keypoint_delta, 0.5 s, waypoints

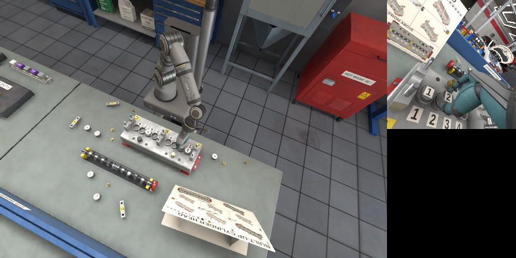R 26 861 372, -1 100 0, -67 0 -74, 15, tips 13 20 104, 13 58 105, 6 37 53. Base. Camera 990, 9 87 48, 99 -10 0

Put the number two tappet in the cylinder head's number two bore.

R500514500490499490510499512t500509498i501490498m500500500 B500500500
